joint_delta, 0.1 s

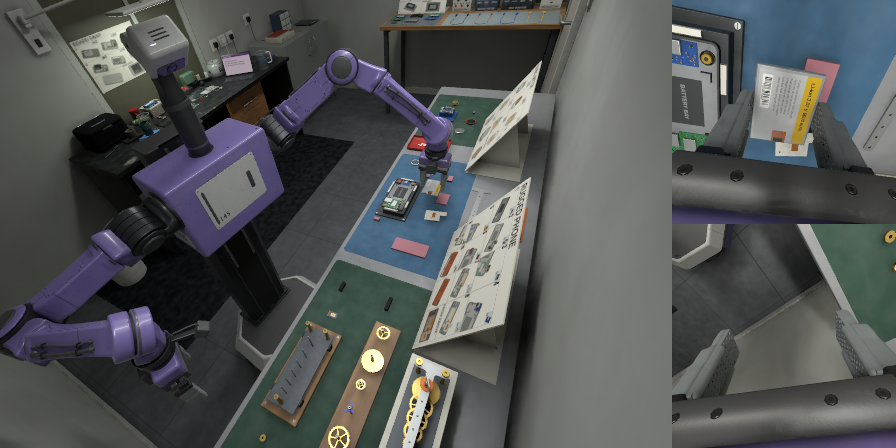R joints 148 99 43 127 43 130 -90, 369 -390 142, 0 0 -100, 97 -25 0, 94. L joints 140 33 -12 84 -6 -58 -83, 507 501 70, 1 0 -100, 99 16 1, 57. Torso joints 712. Base. Camera 836 -328 801, -50 49 -71, 79 60 -14

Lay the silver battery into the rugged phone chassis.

R500500500500501499501500 L632474418698447592499496 B500500500
